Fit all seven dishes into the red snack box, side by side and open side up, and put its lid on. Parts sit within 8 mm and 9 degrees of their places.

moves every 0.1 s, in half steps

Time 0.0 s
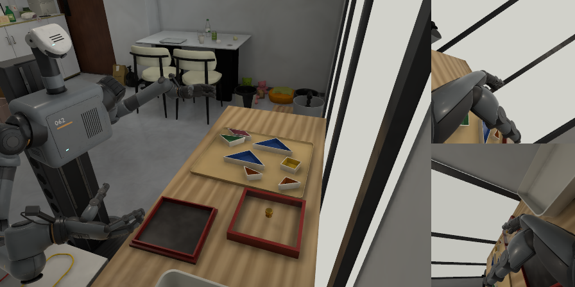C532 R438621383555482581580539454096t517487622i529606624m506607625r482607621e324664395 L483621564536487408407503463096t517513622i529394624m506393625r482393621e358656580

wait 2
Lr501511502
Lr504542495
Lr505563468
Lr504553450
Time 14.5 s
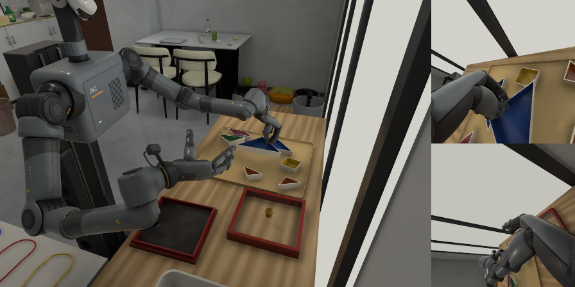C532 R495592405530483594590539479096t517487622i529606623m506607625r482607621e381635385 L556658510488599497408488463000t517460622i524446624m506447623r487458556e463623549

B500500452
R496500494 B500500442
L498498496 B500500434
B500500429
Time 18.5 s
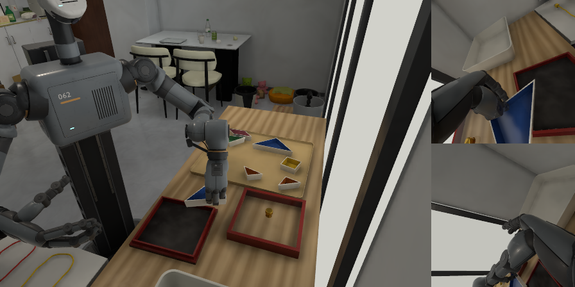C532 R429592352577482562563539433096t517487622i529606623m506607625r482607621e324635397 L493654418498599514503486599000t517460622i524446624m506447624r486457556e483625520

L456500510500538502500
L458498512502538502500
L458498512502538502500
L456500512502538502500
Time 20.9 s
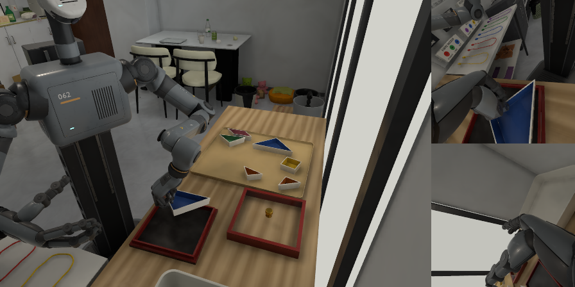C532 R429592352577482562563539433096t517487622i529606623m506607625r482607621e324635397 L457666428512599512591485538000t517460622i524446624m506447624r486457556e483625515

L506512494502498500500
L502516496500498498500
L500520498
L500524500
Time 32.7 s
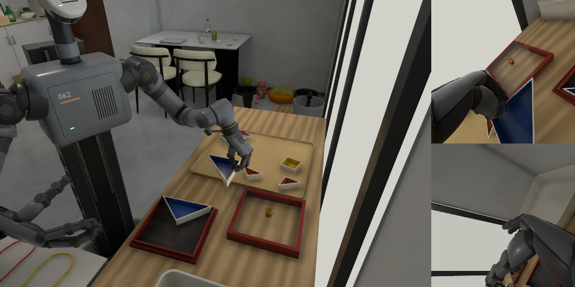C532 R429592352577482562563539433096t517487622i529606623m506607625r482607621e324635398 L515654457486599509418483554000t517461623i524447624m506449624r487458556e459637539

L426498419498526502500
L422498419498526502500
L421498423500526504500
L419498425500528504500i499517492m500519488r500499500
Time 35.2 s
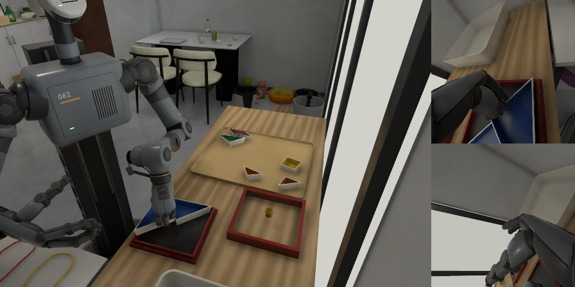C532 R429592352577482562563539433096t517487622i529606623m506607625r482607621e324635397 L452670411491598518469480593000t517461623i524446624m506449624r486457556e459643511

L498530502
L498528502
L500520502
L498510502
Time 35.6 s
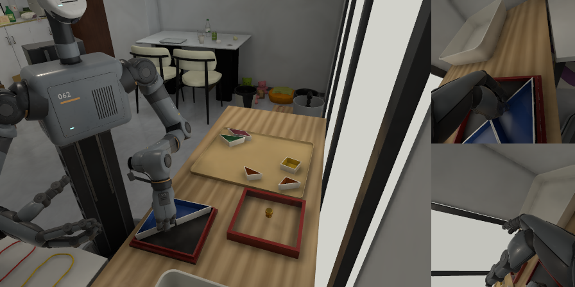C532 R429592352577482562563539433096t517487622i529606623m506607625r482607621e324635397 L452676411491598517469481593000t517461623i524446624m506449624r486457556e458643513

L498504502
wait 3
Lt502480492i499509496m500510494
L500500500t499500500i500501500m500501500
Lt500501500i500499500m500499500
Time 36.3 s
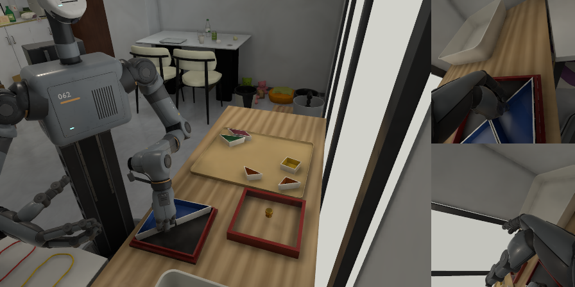C532 R429592352577482562563539433096t517487622i529606623m506607625r482607621e324635398 L452677412491598518469480593000t517462623i524446624m506449624r486457556e458644513

Lt500501500i500498500m500498500
Lt500501499i500498499m500498499
Lt500502500i500497500m500497500
Lt500508500i501492500m500489500r500501504
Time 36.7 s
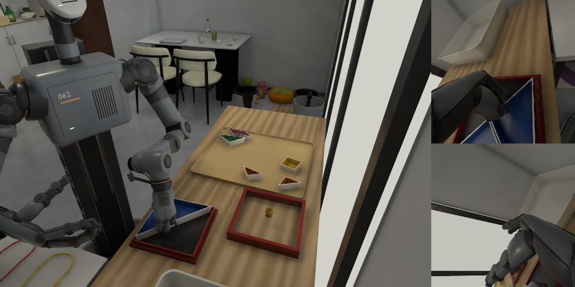C532 R429592352577482562563539433096t517487622i529606623m506607625r482607621e324635398 L452677412491598518469480593003t517464623i524443624m506446624r486457556e458644513

Lt500507500r500501505
Lt500505500m500493500r500501505
Lt500501500r500501505
L500488502r500501505
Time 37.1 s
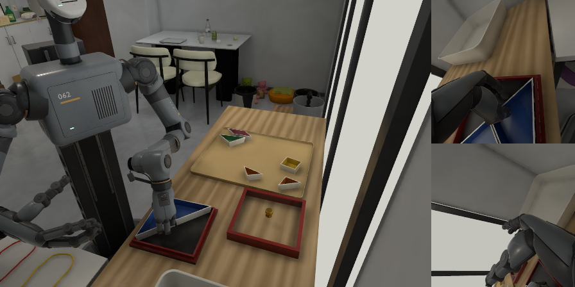C532 R429592352577482562563539433096t517487622i529606623m506607625r482607621e324635398 L452677412491598518469480593018t517471623i525436624m506436624r487459562e458644513

L500468502r500501504
L508442502500498500500
L520420501500494500500r500500501
L542418502498486498500r500500501
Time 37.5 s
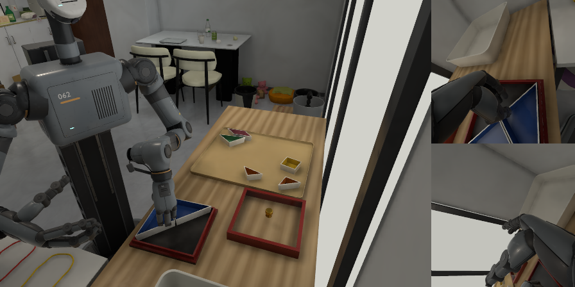C532 R429592352577482562563539433096t517487622i529606623m506607625r482607621e324635397 L454665412490598517467481593018t517470623i525436624m506436624r487460566e460643510

L570432507494478498500
L589454514492470496500
L597478520490466494500e515492527
L597492526486466493500
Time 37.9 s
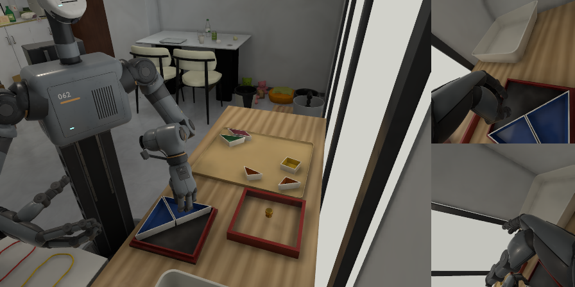C532 R429592352577482562563539433096t517487622i529606623m506607625r482607621e324635398 L471654414490599509448487585018t517470623i525436624m506436624r487460567e463641512

L593498532484468491500
L588500538484468489500
L586502542484466489500
L586502548486466489500
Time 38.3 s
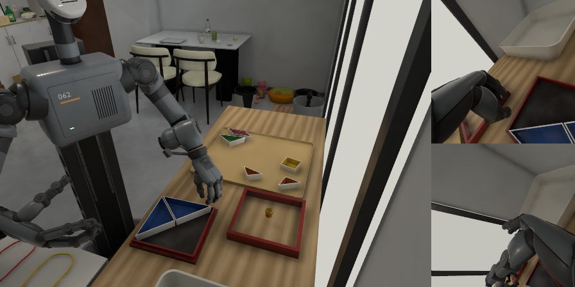C532 R429592352577482562563539433096t517487622i529606623m506607625r482607621e324635397 L491654421496600494429501570018t517470623i525436624m506436624r487460567e461641523

L586502554485468487500
L585502560487468487500
L581502569490466490500
L579500573492466492500e482496537
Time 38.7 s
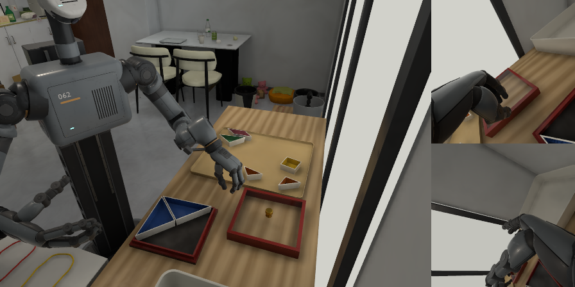C532 R429592352577482562563539433096t517487622i529606623m506607625r482607621e324635397 L508654431506599486416513553018t517470623i525436624m506436624r487460567e456641533

L575500577496466494500e485494533
L572502581498466496500e485496529
L568502585498468496500e485496525
L562500587500468496500e485496525
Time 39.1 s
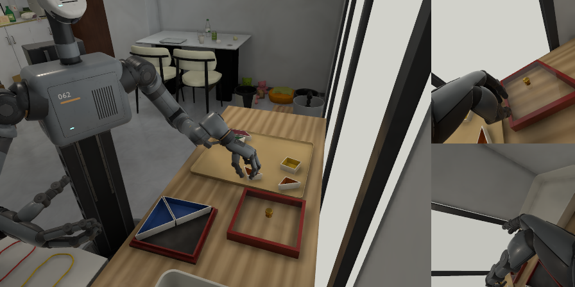C532 R429592352577482562563539433096t517487622i529606623m506607625r482607621e324635397 L525654448513598484406518530018t517470623i525436624m506436624r487460567e453640539

L558500590500468498500
L554502592500468498500
L548502596500468498500
L542500598498468498500
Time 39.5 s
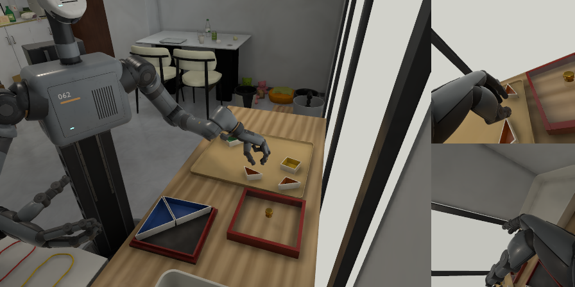C532 R429592352577482562563539433096t517487622i529606623m506607625r482607621e324635397 L539654471519597487402519504018t517470623i525436624m506436624r487460567e449639544

L538502600498468498500e481496523
L534500601500468498500e483494521
L528500603500468498500e481496517
L522502605500466498500e479498515
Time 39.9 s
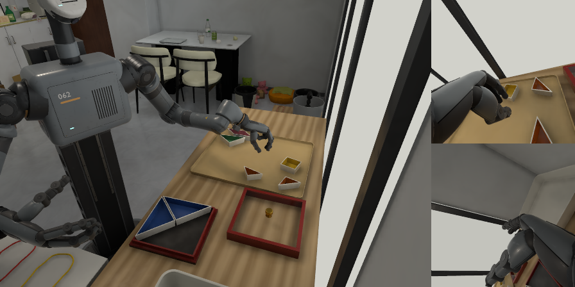C532 R429592352577482562563539433096t517487622i529606623m506607625r482607621e324635397 L547654493522597491404520480018t517470623i525436624m506436624r487460567e445638548

L516500605500464498500e479500513
L510500606500464500500e480498511
L505500606500464502500
L498500604498464508500
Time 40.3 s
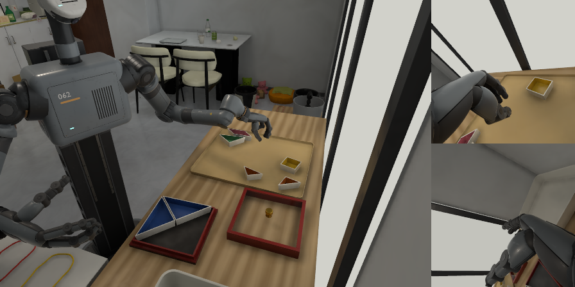C532 R429592352577482562563539433096t517487622i529606623m506607625r482607621e324635397 L550654516524597496413520455018t517470623i525436624m506436624r487460567e441638550

L494500598499466512500
L488500595497466514500
L482500591497466516500e504494508
L478500585497466518500e506494510
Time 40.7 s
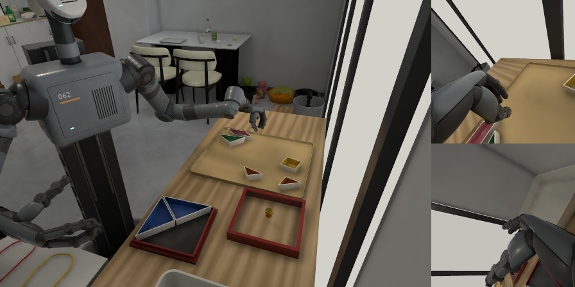C532 R429592352577482562563539433096t517487622i529606623m506607625r482607621e324635397 L548654535516599498424512436018t517470623i525436624m506436624r487460567e440637551

L474502583497466518500e506496506
L467506581497466516500e498498504
L461512580497466514500e492498504
L455526578497466514500e482502505
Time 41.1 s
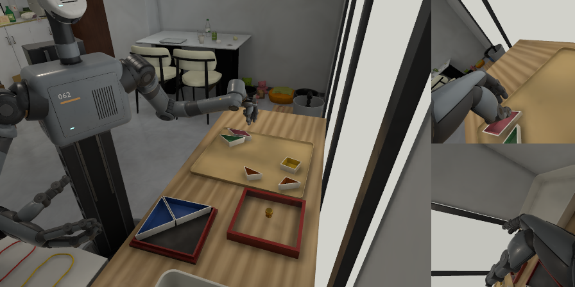C532 R429592352577482562563539433096t517487622i529606623m506607625r482607621e324635397 L541656556504600498445500416018t517470623i525436624m506436624r487460567e440637552

L451544572498468510500
L455548560500474506500
L466540541500480504500
L479528525500488502500
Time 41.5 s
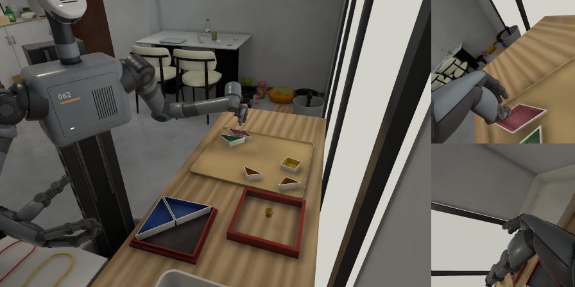C532 R429592352577482562563539433096t517487622i529606623m506607625r482607621e324635397 L531665569499600496463496407018t517470623i525436624m506436624r487460567e434638552

hold
hold
L500500500502500500500
L500500500
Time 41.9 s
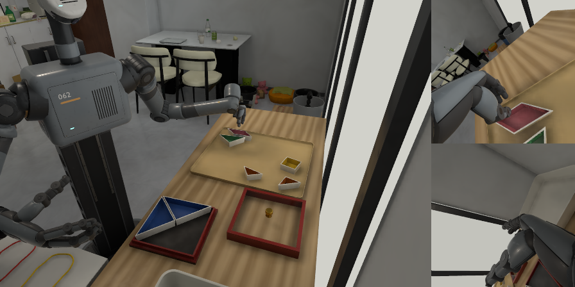C532 R429592352577482562563539433096t517487622i529606623m506607625r482607621e324635397 L530666570499600497465496406018t517470623i525436624m506436624r487460567e433638552

hold
L502504496
L502514492502500500500
L502526492i500499501
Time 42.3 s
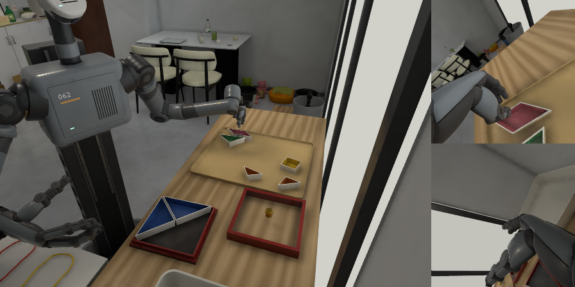C532 R429592352577482562563539433096t517487622i529606623m506607625r482607621e324635397 L530668570499600498465497406018t517470623i525436624m506436624r487460567e433639551

L500534494t501494499i500501500m500502499r500500499
L500534498t500498500i500500501m500501500r500501500
L500528500t500496500i500505500m500504500r500501500
L500516500t500498501m500503501r500500501
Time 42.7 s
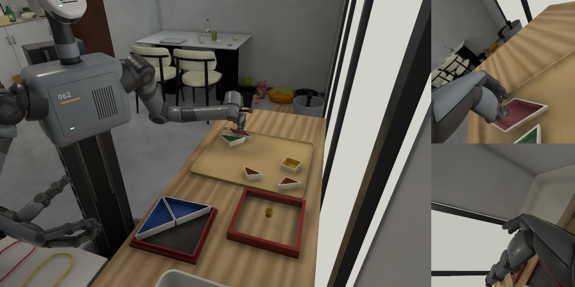C532 R429592352577482562563539433096t517487622i529606623m506607625r482607621e324635397 L531675569499600498465498406014t517467623i525436625m506438624r487460567e432640550

Lt500497501i499506500m500504501
L498502500t500496500i500505500m500504500
Lt500495500i500505500m500505500
L500500500t500494500i499506500m500506500
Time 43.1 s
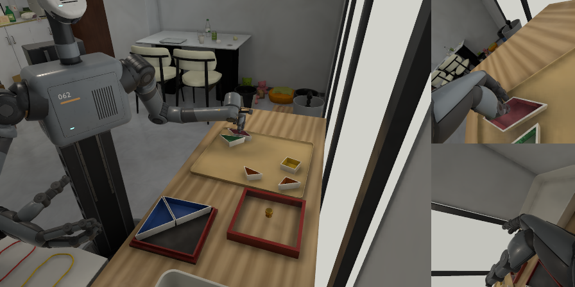C532 R429592352577482562563539433096t517487622i529606623m506607625r482607621e324635397 L530676569499600498465498406003t517463624i524443625m506443625r487460567e432640550

Lt500495500i499506500m500505500
L500496500t501491497i500505498m500504498r500500499
L500492500t503476489i499511495m500510494r500500497e498494508
L500480500t506463479i499517490m500516489
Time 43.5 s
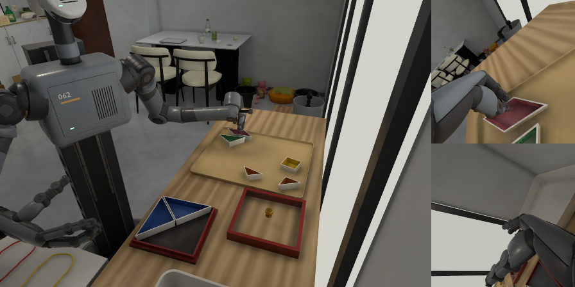C532 R429592352577482562563539433096t517487622i529606623m506607625r482607621e324635397 L530675569499600498465498406000t517461624i524446625m506446625r487460566e432639550

L500464500t506462478i498519490m500517489r500500497
L500454500i498521489m500518489r500500497
L500450500r500500497
L500460500r500500497
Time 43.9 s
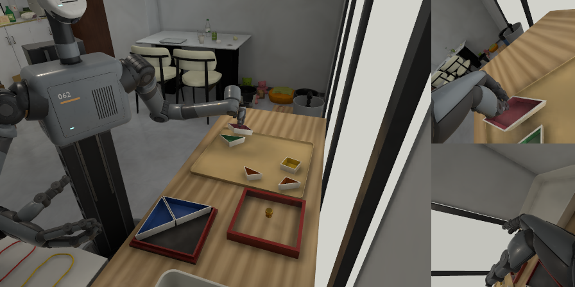C532 R429592352577482562563539433096t517487622i529606623m506607625r482607621e324635397 L530666569499600498465498406000t517459623i524446624m506446624r487460562e433638552

L500480500r500500497
hold
Lr500499497
hold
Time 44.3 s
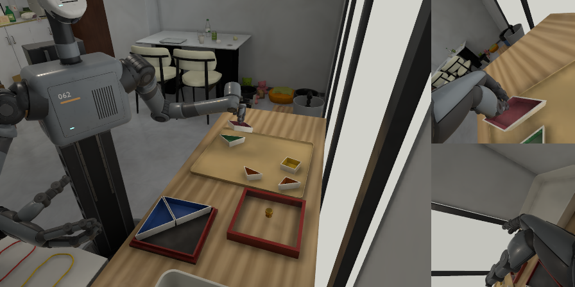C532 R429592352577482562563539433096t517487622i529606623m506607625r482607621e324635397 L530664569499600498465498406000t517459623i524446624m506446624r487459559e434638552

L504492494500504500500
L507480482500508500500r500499499
L510468460500512500500
L515460435500518500500
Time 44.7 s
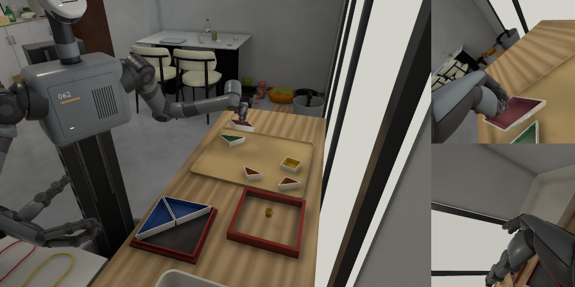C532 R429592352577482562563539433096t517487622i529606623m506607625r482607621e324635397 L532660565499600498460498408000t517459623i524446624m506446624r487458557e435638552

L520462415500526500500e524498497
L520470401500530500500e524500495
L516484395498530500500e522504489
L511492391498530500500
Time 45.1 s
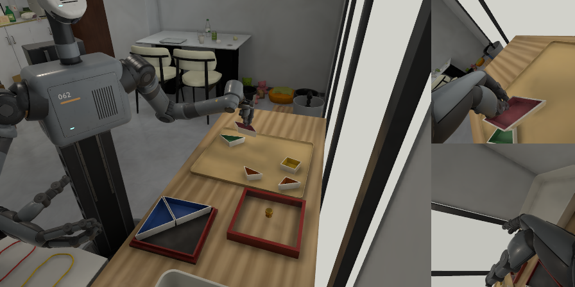C532 R429592352577482562563539433096t517487622i529606623m506607625r482607621e324635397 L536654541498600498440498420000t517459623i524446624m506446624r487458557e441638550

L509496390498530500500
L503500390498530500500
L497500390498530500500
L493500390498530500500e519504481
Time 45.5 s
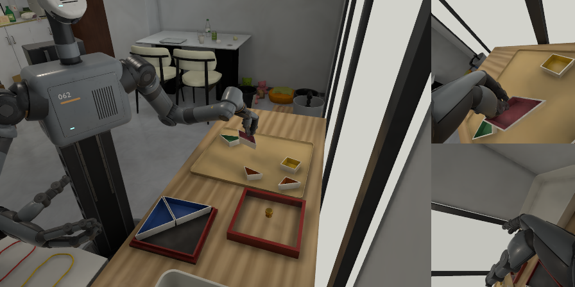C532 R429592352577482562563539433096t517487622i529606623m506607625r482607621e324635397 L536654517498600499423497436000t517459623i524446624m506446624r487458557e445640545

L489498390498530500500e521502481
L487498392498528500500
L483498393498528500500
L477500393498528500500
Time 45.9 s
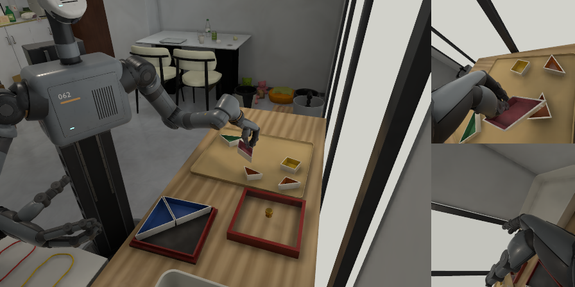C532 R429592352577482562563539433096t517487622i529606623m506607625r482607621e324635397 L532653493498600499411497454000t517459623i524446624m506446624r487458557e450641540

L473500393498528502500
L469498393498528502500e523504467
L466498395498528500500e521502467
L462498398498528500500e519504465
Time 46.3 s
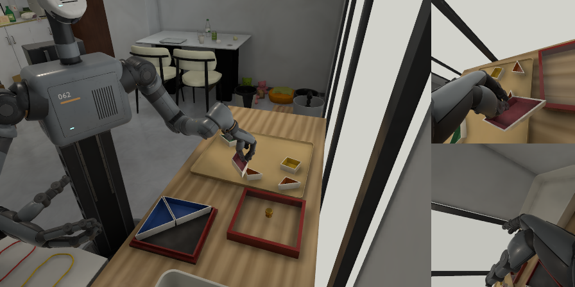C532 R429592352577482562563539433096t517487622i529606623m506607625r482607621e324635397 L526654473497600499404497471000t517459623i524446624m506446624r487458557e454642532

L458498398498528500500
L456498400498528502500
L452500402498528502500
L448500402498530500500
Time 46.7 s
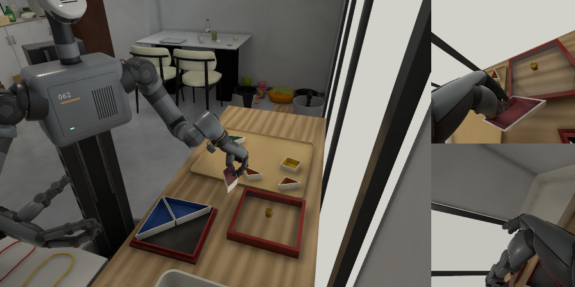C532 R429592352577482562563539433096t517487622i529606623m506607625r482607621e324635397 L514654448496600500400496495000t517459623i524446624m506446624r487458557e457643523

L444498406498530500500
L438498409498530502500e510500460
L434504411498530502500
L432510415498530502500
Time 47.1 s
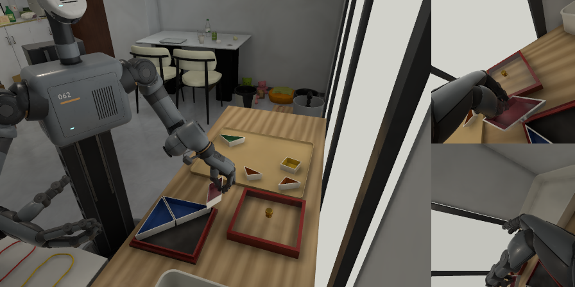C532 R429592352577482562563539433096t517487622i529606623m506607625r482607621e324635397 L500654428496600500402496517000t517459623i524446624m506446624r487458557e459643514

L435522423498530500500
L439536433498528500500
L450542450500522502500
L465536465500514502500
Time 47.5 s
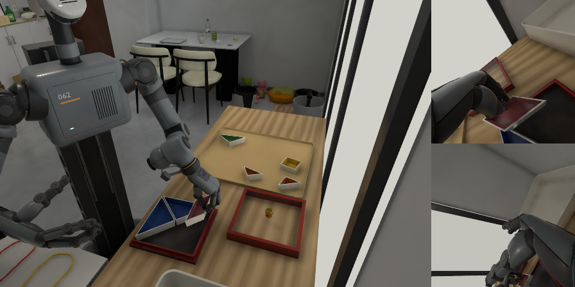C532 R429592352577482562563539433096t517487622i529606623m506607625r482607621e324635397 L488662415495600502407495535000t517459623i524446624m506446624r487458557e457644508

L479524481498508500500
L492510494
hold
hold
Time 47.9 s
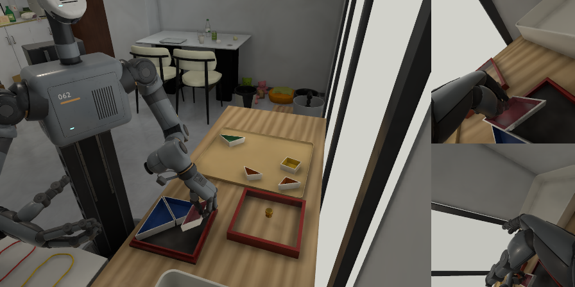C532 R429592352577482562563539433096t517487622i529606623m506607625r482607621e324635397 L486664414496600501407496538000t517459623i524446624m506446624r487458557e456645508

hold
L498506498500500498500
L496514496500500496500e504498504
L498518498
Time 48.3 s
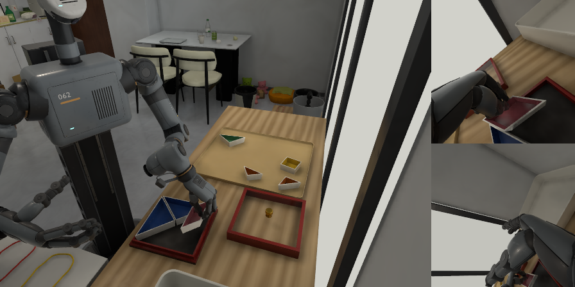C532 R429592352577482562563539433096t517487622i529606623m506607625r482607621e324635397 L486666413497600501407497538000t517459623i524446624m506446624r487458557e456645508

L500520500
L500524500
L500528500
L506528506500500498500
